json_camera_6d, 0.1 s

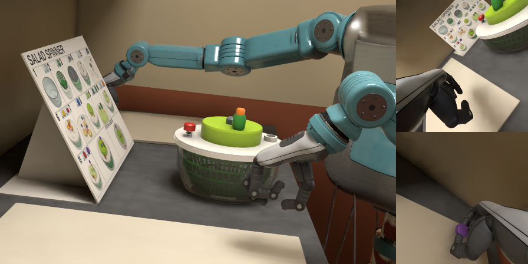R -293 -52 1648, -11 96 25, -96 -17 23, 14, tips 17 26 106, 17 66 108, 6 44 70. L 117 121 857, -11 96 25, 97 16 -20, 10, tips 18 -29 107, 18 -65 108, 7 -44 74. Base. Camera 402, 11 -96 -25
{"right": {"position": [-0.293, -0.052, 1.648], "rotation": [-0.264, 0.212, -0.941, -0.958, -0.166, 0.232], "gripper": 0.014, "thumb": [0.017, 0.026, 0.106], "index": [0.017, 0.066, 0.108], "middle": [0.006, 0.044, 0.070]}, "left": {"position": [0.117, 0.121, 0.857], "rotation": [0.230, -0.216, 0.949, 0.967, 0.160, -0.198], "gripper": 0.010, "thumb": [0.018, -0.029, 0.107], "index": [0.018, -0.065, 0.108], "middle": [0.007, -0.044, 0.074]}, "base": [0.000, 0.000, 0.000]}

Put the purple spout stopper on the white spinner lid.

{"right": {"position": [-0.294, -0.052, 1.648], "rotation": [-0.264, 0.212, -0.941, -0.958, -0.166, 0.232], "gripper": 0.011, "thumb": [0.017, 0.028, 0.105], "index": [0.018, 0.062, 0.107], "middle": [0.006, 0.044, 0.068]}, "left": {"position": [0.117, 0.121, 0.857], "rotation": [0.230, -0.216, 0.949, 0.967, 0.160, -0.198], "gripper": 0.010, "thumb": [0.018, -0.030, 0.107], "index": [0.018, -0.065, 0.108], "middle": [0.007, -0.044, 0.074]}, "base": [0.000, 0.000, 0.001]}
